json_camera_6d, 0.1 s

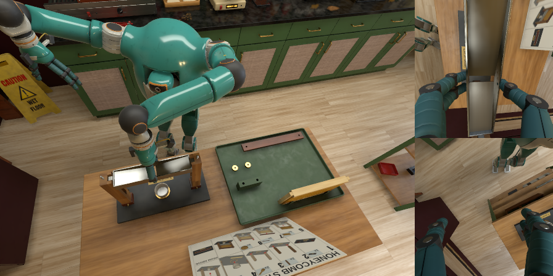R -541 -207 723, -5 52 85, 98 19 -5, 126, tips 0 -75 146, 12 74 147, -12 74 147. L -177 106 657, -2 64 77, 27 75 -61, 50, tips 0 33 145, 12 -35 147, -12 -35 147. Base. Camera 1742, 6 -53 -85
{"right": {"position": [-0.541, -0.207, 0.723], "rotation": [0.188, -0.831, 0.523, 0.981, 0.188, -0.053], "gripper": 0.126, "thumb": [0.000, -0.075, 0.146], "index": [0.012, 0.074, 0.147], "middle": [-0.012, 0.074, 0.147]}, "left": {"position": [-0.177, 0.106, 0.657], "rotation": [0.962, -0.196, 0.191, 0.272, 0.746, -0.608], "gripper": 0.050, "thumb": [0.000, 0.033, 0.145], "index": [0.012, -0.035, 0.147], "middle": [-0.012, -0.035, 0.147]}, "base": [0.000, 0.000, 0.000]}

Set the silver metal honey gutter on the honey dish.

{"right": {"position": [-0.541, -0.207, 0.723], "rotation": [0.188, -0.831, 0.523, 0.981, 0.188, -0.053], "gripper": 0.126, "thumb": [0.000, -0.075, 0.146], "index": [0.012, 0.074, 0.147], "middle": [-0.012, 0.074, 0.147]}, "left": {"position": [-0.179, 0.123, 0.685], "rotation": [0.962, -0.196, 0.192, 0.273, 0.746, -0.607], "gripper": 0.036, "thumb": [0.000, 0.000, 0.133], "index": [0.012, -0.006, 0.139], "middle": [-0.012, -0.006, 0.139]}, "base": [0.000, 0.000, 0.000]}
